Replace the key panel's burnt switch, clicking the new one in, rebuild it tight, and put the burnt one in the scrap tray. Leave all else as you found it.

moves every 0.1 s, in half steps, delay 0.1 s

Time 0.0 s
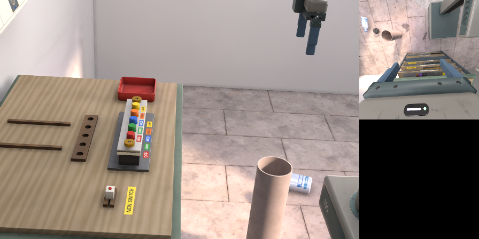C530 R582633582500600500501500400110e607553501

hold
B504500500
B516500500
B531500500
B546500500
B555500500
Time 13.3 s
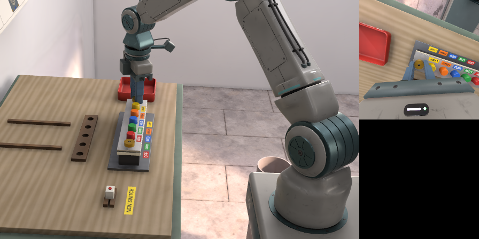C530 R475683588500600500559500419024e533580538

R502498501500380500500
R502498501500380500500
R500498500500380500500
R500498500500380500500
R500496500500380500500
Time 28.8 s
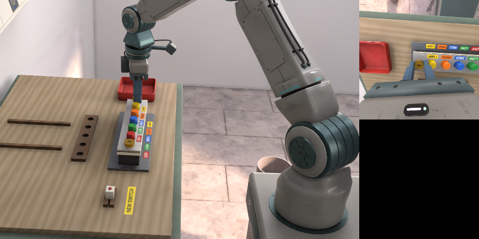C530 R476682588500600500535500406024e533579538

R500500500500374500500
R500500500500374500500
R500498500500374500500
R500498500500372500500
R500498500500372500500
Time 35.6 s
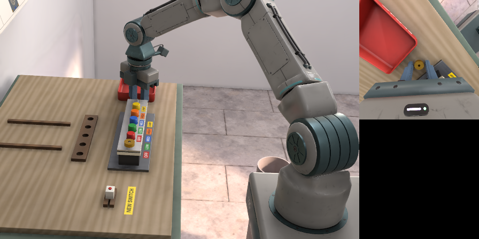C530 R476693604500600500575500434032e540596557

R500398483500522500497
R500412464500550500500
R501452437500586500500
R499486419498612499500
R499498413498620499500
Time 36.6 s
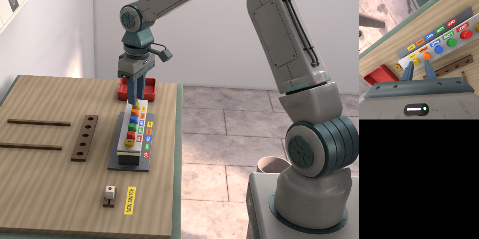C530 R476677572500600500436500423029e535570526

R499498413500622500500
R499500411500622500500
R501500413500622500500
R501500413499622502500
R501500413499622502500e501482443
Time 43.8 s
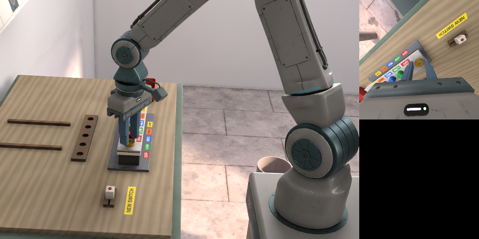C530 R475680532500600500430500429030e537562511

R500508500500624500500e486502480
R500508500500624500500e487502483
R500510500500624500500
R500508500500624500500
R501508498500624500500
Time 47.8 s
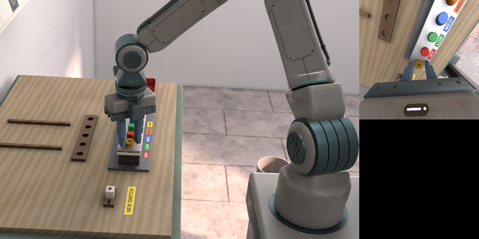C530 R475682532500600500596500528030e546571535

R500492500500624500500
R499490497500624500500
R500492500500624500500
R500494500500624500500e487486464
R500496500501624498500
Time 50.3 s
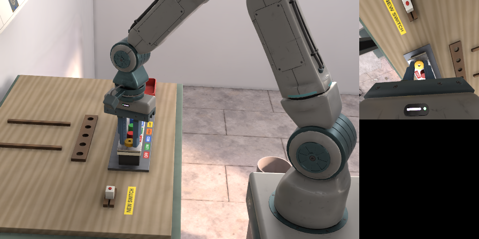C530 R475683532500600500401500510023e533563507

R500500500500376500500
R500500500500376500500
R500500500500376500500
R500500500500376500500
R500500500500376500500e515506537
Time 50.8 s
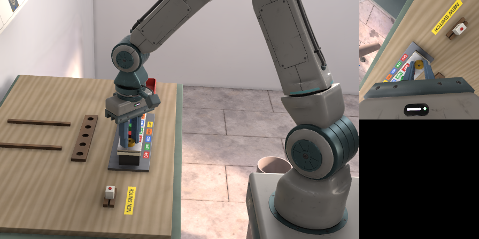C530 R475683532500600500445500416023e537564514

R500500500500374500500
R500500500500374500500
R500500500500376500500
R500500500500376500500
R500500500500376500500
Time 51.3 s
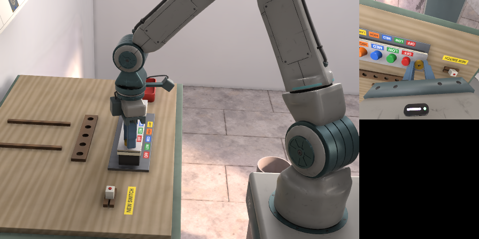C530 R475683532500600500550500413023e541566523

R500500500500376500500e519516543
R500498500500376500500
R500498500500376500500
R500498500500376500500
R501498498500376500500e519526549
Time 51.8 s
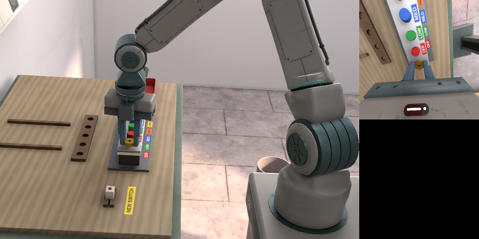C530 R475683532500600500600500505023e545570533

R501498498500376500500
R501498498500376500500
R500498500500386500500
R502498501500426500500
R502498501500470500500
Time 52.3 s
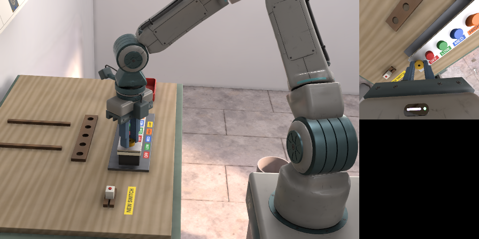C530 R475683532500600500552500585023e549577544

R502498501500494500500
hold
hold
R502498501500550500510
R503498499500598500507e488474466
R501496498500624500500
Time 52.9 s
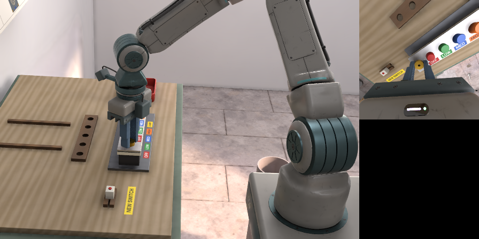C530 R475683533500600500567500574033e548575541

R500496500500624500500
R498492499500624500500
R499490497500624500500
R500492500500624500500
R500492500500624500500
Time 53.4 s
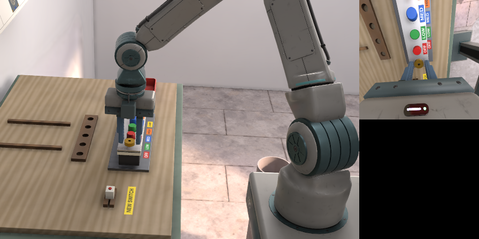C530 R475681532500600500596500474030e544567528

R500494500500624500500e490486463
R500496500500624500500
R500500500500624500500
R500500500500624500500
R500500500500624500500
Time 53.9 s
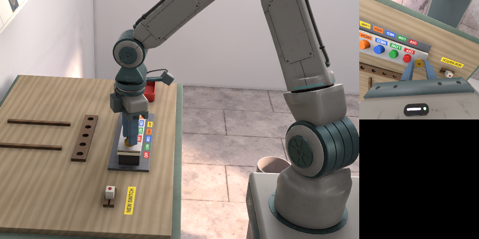C530 R475680532500600500520500402030e541564519

R500500500500624500500
R500500500500622500500
R501502498500622500500e488496479
R500504500500624500500
R500506500500624500500
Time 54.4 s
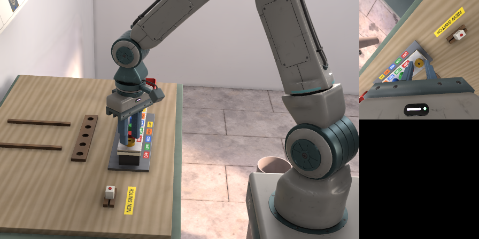C530 R475680532500600500422500437030e537562512

R498508499500624500500
R501508498500624500500
R500508500500624500500
R500506500500624500500
R500504500500624500500e488500479
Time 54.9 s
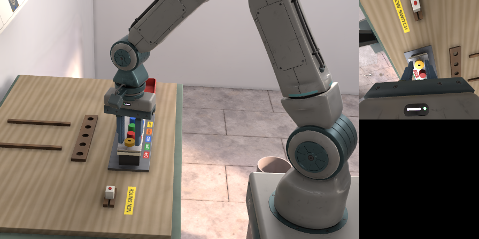C530 R475682532501600500409501541030e532563505

R500502500502608501470
R500500500502526501500
R500500500500436500500
R501500498500386500500
R500500500500376500500
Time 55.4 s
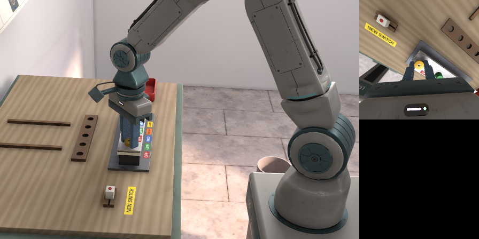C530 R475683532500600500421500561025e532563505

R500500500500374500500
R500500500500374500500e518502534
R500500500498376499500
R500500500498376499500
R500500500500376500500
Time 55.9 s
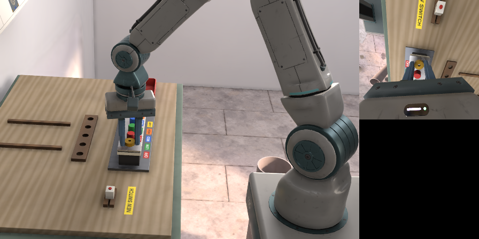C530 R475683532500600500410500457025e536563512

R500500500500376500500
R500500500500376500500
R500500500500376500500e517508536
R500500500500376500500
R500500500500376500500
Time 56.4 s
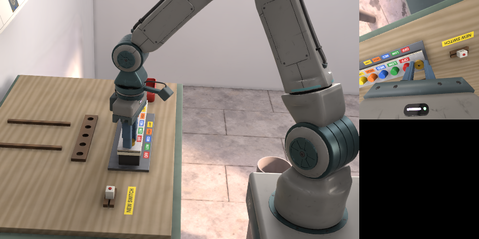C530 R475683532500600500497500400025e540565520

R500500500500376500500
R500500500500376500500e518514540
R500498500500376500500
R500498500500376500500
R500498500500376500500
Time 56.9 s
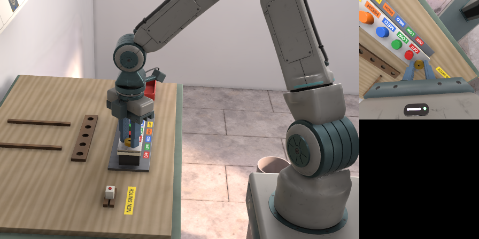C530 R475683532500600500588500452025e544569530

R500498500500376500500e519522549
R500498500500376500500
R500498500500376500500
R500496500500376500500
R500496500500384500500
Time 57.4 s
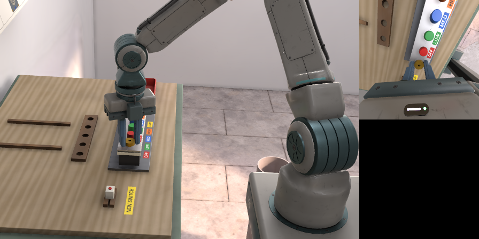C530 R475683532500600500582499557025e548575542

R500496500500426500500e514526532
R500496500500470500500
hold
hold
R502498501500550500510
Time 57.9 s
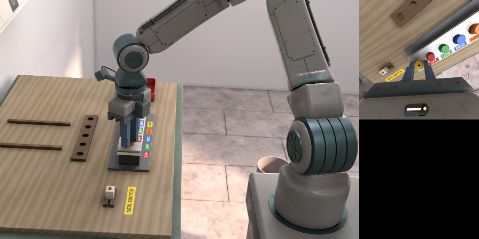C530 R475683532500600500550500587025e550579546

R502498501500598500505
R501496498500624500500
R501496498500624500500
R500494500500624500500
R500492500500624500500
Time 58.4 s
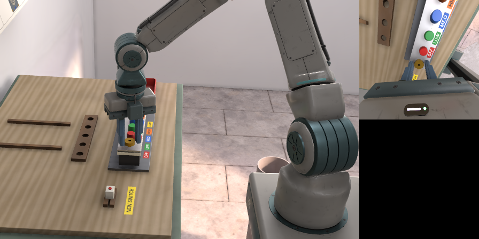C530 R476682532500600500598500517030e546570534

R500492500500624500500e487476457
R500492500500624500500e489480460
R500496500500624500500e488482462
R501498498500624500500
R501498498500624500500
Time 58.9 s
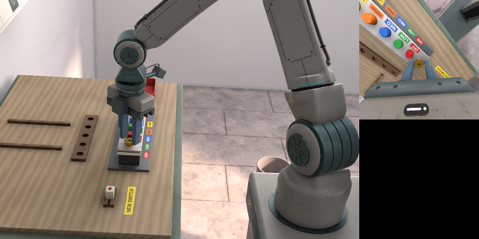C530 R475680532500600500560500420030e543565523

R500498500500624500500
R500500500500624500500
R500500500500622500500
R500500500500622500500e488496475
R500502500500624500500
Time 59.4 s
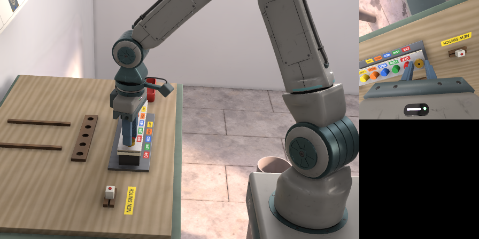C530 R475680532500600500456500410030e539563514

R500506500500624500500
R500506500500624500500
R500506500500624500500
R500506500500624500500
R500506500500624500500e486500480
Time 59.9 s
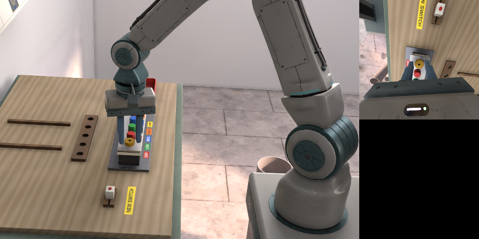C530 R475681532500600500400500498030e534562508

R500506500500624500500
R500504500500624500500
R500502500500608500470
R500500500500526500500
R502500501500436500500
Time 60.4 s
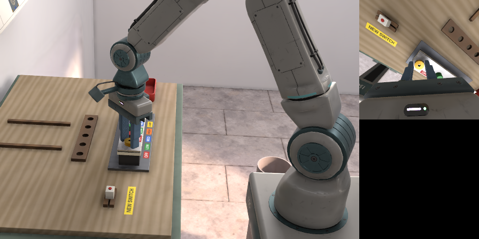C530 R475682532500600500444500583023e531563503

R502500501500386500500
R502500501500376500500e517500531
R502500501500376500500
R500500500500376500500
R500500500500376500500
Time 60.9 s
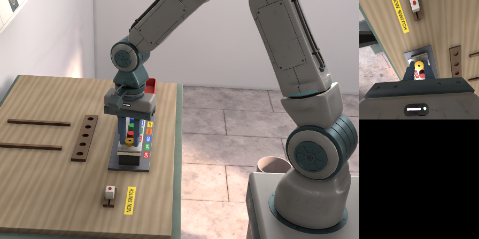C530 R475682532500600500400500500023e535563510

R500500500500376500500
R500500500500376500500e516506533
R500500500500376500500
R500500500500376500500
R500500500500376500500
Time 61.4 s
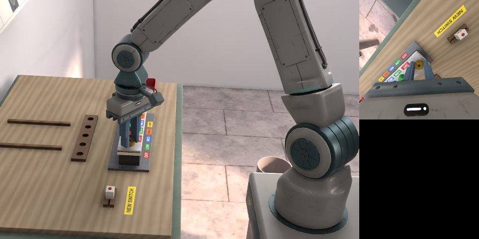C530 R476682532500600500455500411023e539564517

R500500500500376500500
R500500500500376500500e518512540
R498500499500376500500
R500500500500376500500
R500500500500376500500
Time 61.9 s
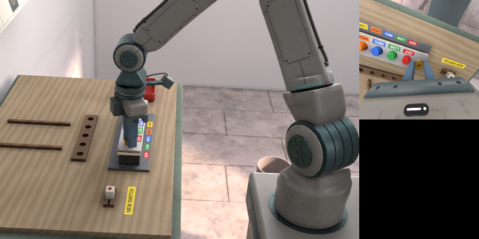C530 R476682532500600500559500419023e543567527

R501500498500376500500
R501500498500376500500e519522549
R501500498500376500500
R501498498498376499500
R501498498498376499500
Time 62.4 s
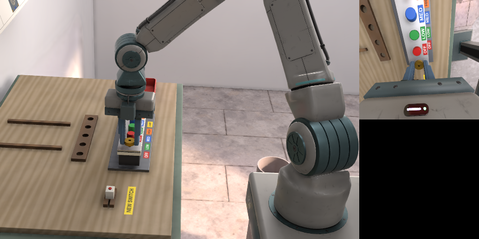C530 R475682532500600500599500516023e547573538

R501498498500376500500
R503498499500376500500
R503498499500376500500e520542552
R502498501498382499500
R502498501498410499500
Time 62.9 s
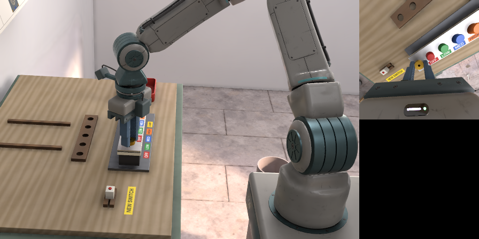C530 R475682532500600500531500595023e552582550

R500500500500442500500
R503500499500458500500
R502500501500462500500
R502500501500462500500e506530525
R503502499501462498500e509576558
